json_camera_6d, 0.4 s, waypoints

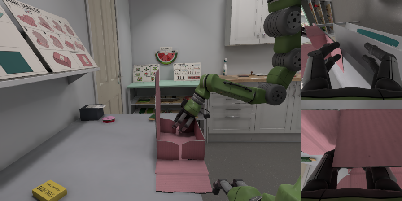R 126 128 887, -54 81 22, -7 22 -97, 0, tips 19 -4 146, 18 9 146, -18 5 146, -18 -7 145. L 179 259 448, -4 45 89, -2 89 -45, 60, tips 18 38 146, 18 -38 146, -18 -38 147, -18 38 147. Base. Camera 1215, -4 -98 -22
{"right": {"position": [0.126, 0.128, 0.887], "rotation": [0.838, 0.542, 0.060, -0.071, 0.217, -0.974], "gripper": 0.000, "thumb": [0.019, -0.004, 0.146], "index": [0.018, 0.009, 0.146], "middle": [-0.018, 0.005, 0.146], "ring": [-0.018, -0.007, 0.145]}, "left": {"position": [0.179, 0.259, 0.448], "rotation": [0.999, 0.036, 0.028, -0.020, 0.894, -0.447], "gripper": 0.060, "thumb": [0.018, 0.038, 0.146], "index": [0.018, -0.038, 0.146], "middle": [-0.018, -0.038, 0.147], "ring": [-0.018, 0.038, 0.147]}, "base": [0.000, 0.000, 0.000]}

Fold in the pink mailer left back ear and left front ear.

{"right": {"position": [0.126, 0.133, 0.890], "rotation": [0.839, 0.540, 0.061, -0.071, 0.219, -0.973], "gripper": 0.001, "thumb": [0.020, 0.019, 0.133], "index": [0.016, -0.026, 0.124], "middle": [-0.020, -0.026, 0.125], "ring": [-0.020, 0.024, 0.127]}, "left": {"position": [0.172, 0.302, 0.460], "rotation": [0.999, 0.041, 0.029, -0.024, 0.888, -0.459], "gripper": 0.061, "thumb": [0.018, 0.039, 0.146], "index": [0.018, -0.039, 0.147], "middle": [-0.018, -0.039, 0.147], "ring": [-0.018, 0.039, 0.147]}, "base": [0.000, 0.000, 0.000]}
